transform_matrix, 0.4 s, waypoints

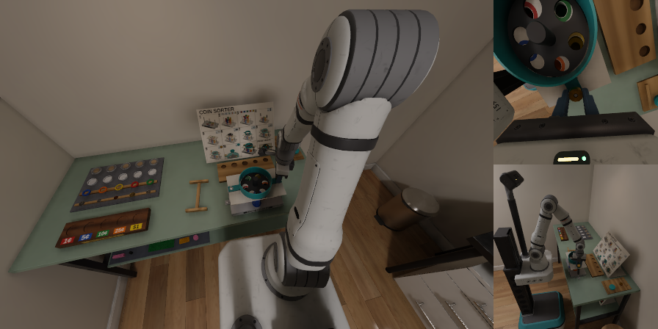R 399 -61 142, 0 0 -100, 96 -27 0, 25. Base. Camera -1 139 748, 63 -9 -77, -14 -99 0
matrix: 0.270 0.963 0.001 0.399 0.963 -0.270 0.004 -0.061 0.004 -0.001 -1.000 0.142; gripper: 0.025
base: 0.000 0.000 0.000

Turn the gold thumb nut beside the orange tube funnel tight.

matrix: 0.445 0.896 0.002 0.398 0.896 -0.445 0.004 -0.061 0.004 0.000 -1.000 0.142; gripper: 0.019
